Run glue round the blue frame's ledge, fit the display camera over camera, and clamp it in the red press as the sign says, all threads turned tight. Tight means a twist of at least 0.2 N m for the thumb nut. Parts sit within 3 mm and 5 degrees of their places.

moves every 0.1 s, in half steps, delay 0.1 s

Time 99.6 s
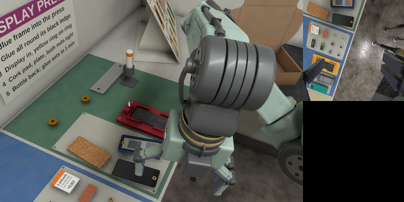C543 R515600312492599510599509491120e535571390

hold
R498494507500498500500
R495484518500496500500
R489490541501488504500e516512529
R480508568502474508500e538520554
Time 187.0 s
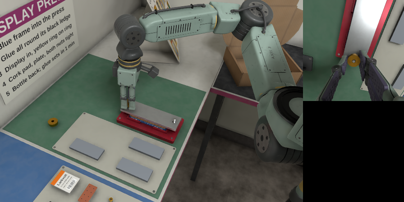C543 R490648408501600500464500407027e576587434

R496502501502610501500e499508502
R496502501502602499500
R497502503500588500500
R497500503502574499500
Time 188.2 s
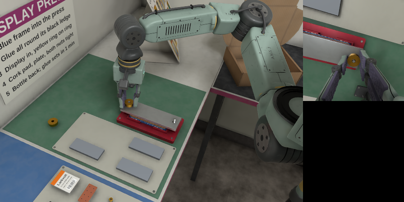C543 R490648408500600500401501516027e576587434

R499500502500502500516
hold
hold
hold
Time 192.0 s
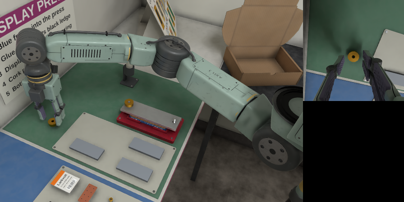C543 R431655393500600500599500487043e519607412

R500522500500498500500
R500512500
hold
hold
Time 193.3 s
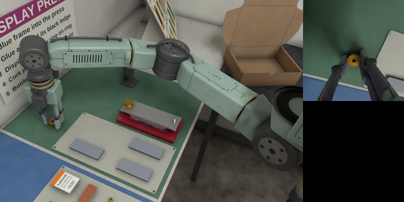C543 R431658394500600500599500488028e519609412

hold
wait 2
R500484500e499484498
R506464500500498500500
R531448499500488500500
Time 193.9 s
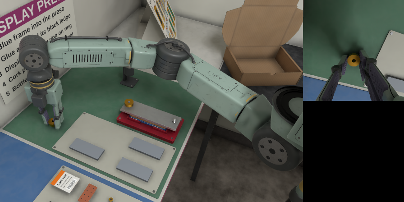C543 R431657394500600500599500488028e519608412

R558444498500474500500
R579450498500460500500
R591458499499448498500e570476549
R600464501499438498500e580462548
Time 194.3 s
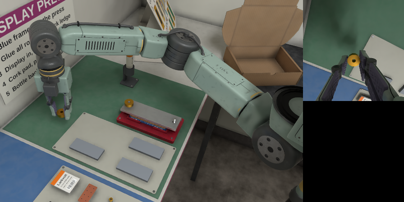C543 R442646393499600501600501506028e527603419

R602470500499432496500e583468543
R599478499499428496500e579474536
R597482497499426498500e582474531
R597484497499426498500e579486527
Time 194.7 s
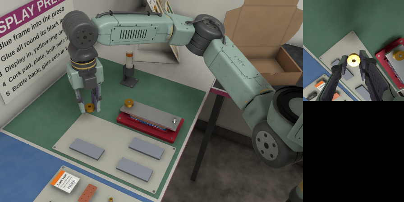C543 R464639393499600501585501553028e545596428

R595484498499428496500e577490524
R596488500499428496500e582484518
R599490499499426498500e586492517
R601494498499426498500e593490513
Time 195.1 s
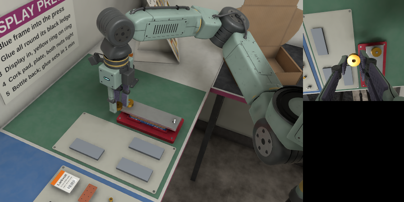C543 R485636393499600500544500590028e563593434

R603498498499430498500e592500509
R605502497499436498500e590526510
R606508499499442498500e588542508
R598518499499454496500e583546506
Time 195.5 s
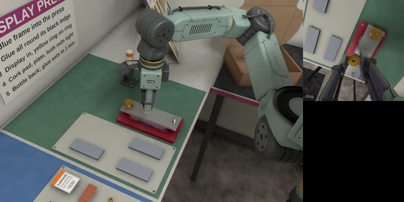C543 R507635392499600501494499600028e584594436

R582524497499470496500e569546501
R558530498499484498500e551538498
R529528500e530522498
R510518499
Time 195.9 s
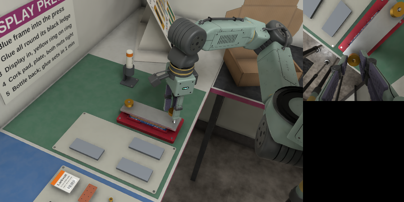C543 R525641392500600500470499595028e601604436

hold
R500500500
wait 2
R498504501500498500500
R498508501
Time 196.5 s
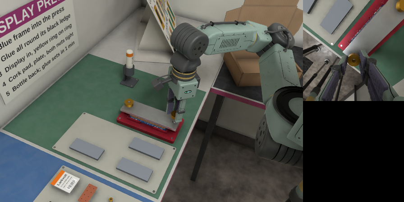C543 R526642392500600500470500595028e601605436

R500510500
R500508500
R500508500
R500510500
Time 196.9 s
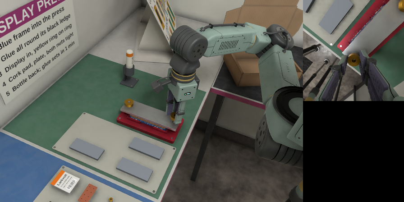C543 R526644392500600500469500595028e601606437

R500510500
R500508500
R500504500
hold
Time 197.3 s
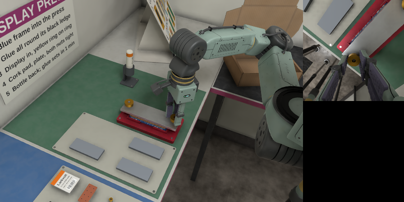C543 R526646392500600500469500595028e601608437

hold
R498500501500548500500e507476496
R498500501500598500500e518452491
R498500501500616500500
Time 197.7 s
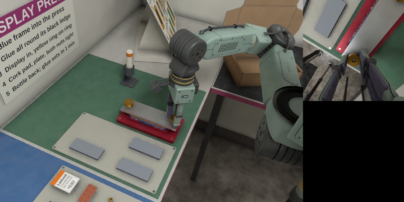C543 R526647392500600500492500600028e602606436

R498500501500618500500e518442484
R499500502500618500500
R499500502500614500500e515442479
R499500502500614500500
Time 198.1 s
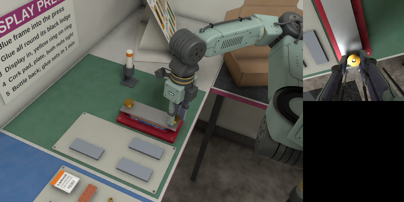C543 R526647392500600500573500568028e606594433

R499500502500616500500e510462485
R499500502502618499500e504480493
R499500502502616499500e501500502
R499500502500614500500e498502501
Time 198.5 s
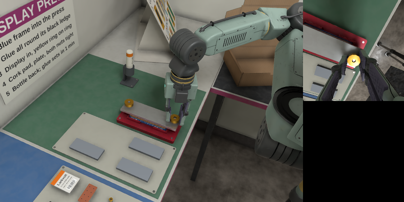C543 R525647392500600500599500487028e608586430

R499500502500614500500e501494498
R499500502500616500500e499498498
R499500502500618500500e500502500
R499500502500614500500e498502501
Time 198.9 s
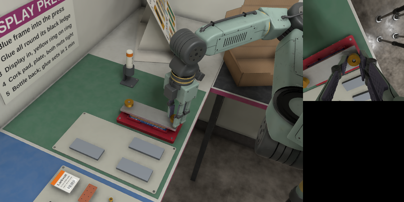C543 R526647392500600500554500416028e608585430

R501500502500618500500e498504501
R501500502500618500500e500500500
R501500502500614500500e501504502
R501500502500616500500e500504500
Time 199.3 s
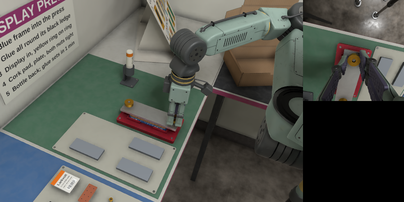C543 R526647392500600500469500405028e608585430

R501500502500616500500e501498498
R501500502500616500500e502500499
R501500502500616500500e500500500
R500500500500616500500e498502501
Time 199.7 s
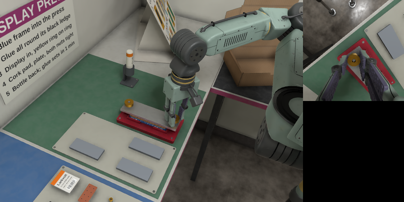C543 R526647392500600500407500462028e608585430

R500500500500616500500e498502501
R500500500500600500500e500500500
R501500502500582500500
R501500502500558500500
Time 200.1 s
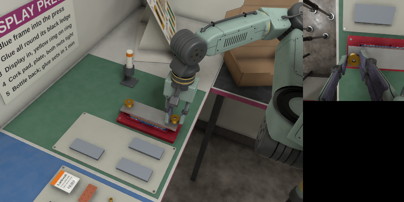C543 R526647392500600500409500541028e608585430

R501500502502538499510
R501500502502520499500
R501500502500506500500
hold
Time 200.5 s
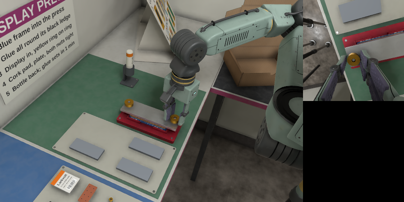C543 R526647392500600500422500563036e609581428

hold
hold
R500500500500452500500
R500500500500402500500
R500502500500386500500
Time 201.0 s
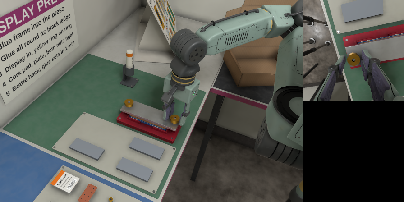C543 R526647392500600500414500551038e609584429

R500502500500386500500e485554519
R501500502502386499500
R499500502502384499500
R498500501500386500500e490524507
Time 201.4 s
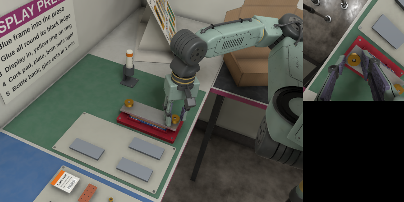C543 R526647392500600500406500466038e606597434

R500500500499384498500e497506503
R500500500500384500500e499494498
R498500501500386500500e496502501
R498500501500384500500e498498501
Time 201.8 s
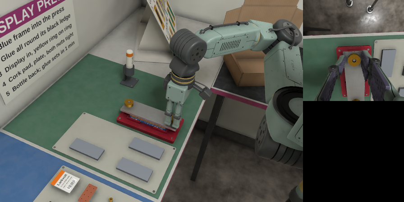C543 R526647393500600500465500406038e604601435

R498500501500384500500e498500501
R500500500500382500500e500498500
R499500498500382500500e499504502
R499500498500386500500e498498501
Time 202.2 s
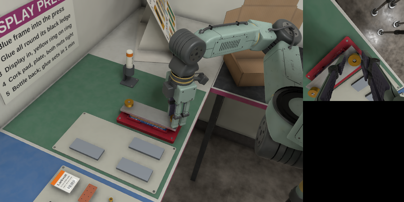C543 R525647393500600500550500413038e604601435

R499500498500386500500e502494499
R500500500500386500500e498502501
R500500500500386500500e501504502
R499500498500384500500e499504502
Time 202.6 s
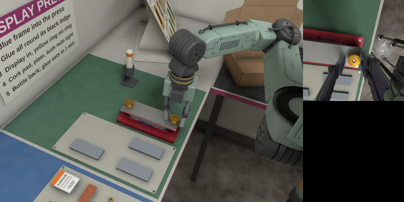C543 R525647392500600500600500494038e603601435

R499500498500384500500e502494499
R500500500500384500500e500500500
R500500500500386500500e504494499
R499500498500398500500e499506502
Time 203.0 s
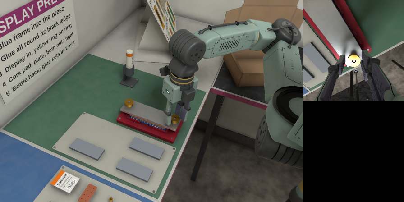C543 R525647392500600500577500564038e603601435

R502500499500418500500e502506501
R500500500500438500500e508488498
R500500500500460500486
R500500500500482500500
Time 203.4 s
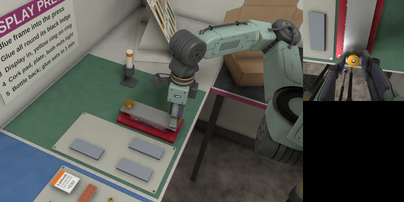C543 R525647392500600500523500597038e604600435

hold
hold
R500500500500500500500
hold
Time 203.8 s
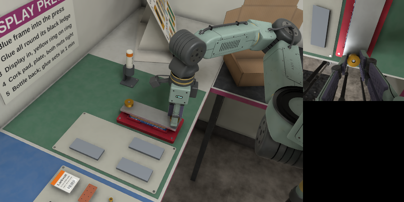C543 R525647392500600500515500599028e603601435

R500500500500500500495
hold
hold
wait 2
R500500500500548500500e510468491
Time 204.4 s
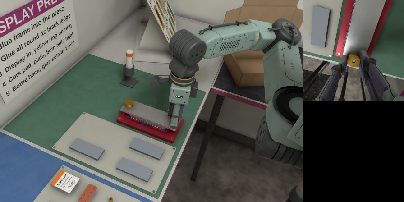C543 R525647392500600500515500599027e603601435

R500500500500598500500
R500500500500616500500e515444481
R500500500500614500500e517440479
R498500501500616500500e510458485
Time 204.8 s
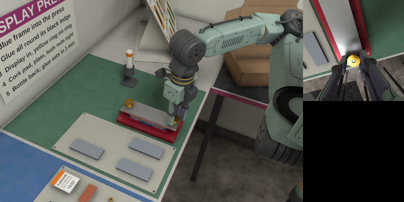C543 R525647392500600500574500567027e606592433

R498500501500618500500e506478492
R498500501500618500500e502498499
R498500501500618500500e501494498
R498500501500614500500e500500500
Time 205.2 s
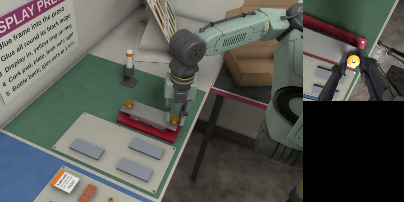C543 R526647392500600500599500485027e608586430

R498500501500616500500e502498499
R499500502500618500500e502498499
R499500502500616500500e497508503
R499500502500616500500e500500500
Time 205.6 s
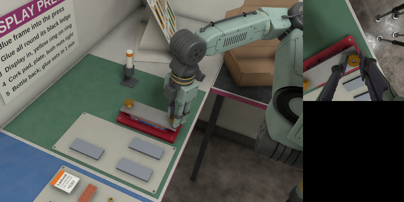C543 R526647392500600500551500414027e608585430

R499500502500616500500e500500500
R499500502500618500500e497510503
R499500502500616500500e500502500
R499500502500618500500e500502500
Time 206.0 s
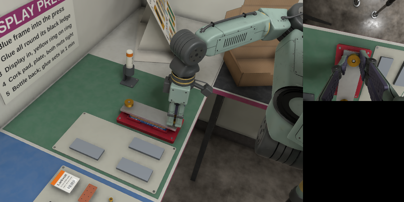C543 R526647392500600500466500406027e608586430

R499500502502616499500e500498500
R499500502502614499500e500496500
R499500502500618500500e499508502
R501500502502618499500e500500500
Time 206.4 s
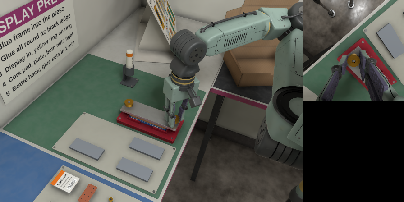C543 R526647392500600499406500467027e608585430

R501500502502612499500e500498500
R501500502502600499500
R501500502500584500500
R501500502500562500500
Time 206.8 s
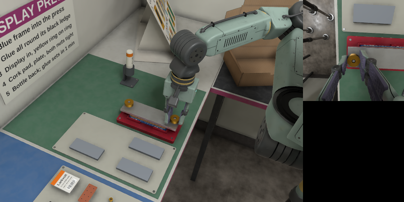C543 R526647392500600500410500544027e608584429

R501500502502540499510
R501500502502520499500
hold
hold
